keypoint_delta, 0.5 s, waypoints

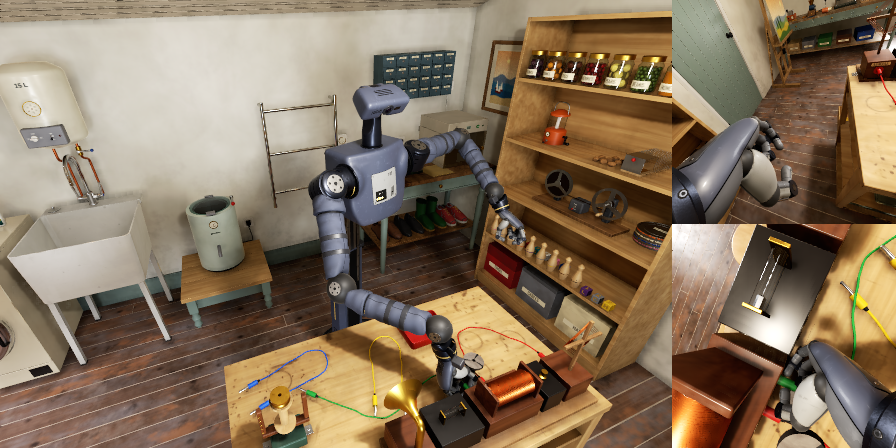R 347 906 595, 81 59 -7, -58 77 -27, 9, tips 13 30 105, 18 64 108, 6 45 64, -10 42 57, -22 41 52. L 672 796 1162, -21 93 -29, -82 0 57, 14, tips 17 -26 106, 17 -68 108, 7 -44 74, -10 -40 66, -21 -40 59. Base. Camera 1798, -2 50 86, 100 4 0

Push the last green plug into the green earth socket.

R495496502502496501497503499t504498500i500502500m500500509r500498508l500499506 L486501490501500501493500504t500500500i500500500m500500500r500500500l500500499 B500500500
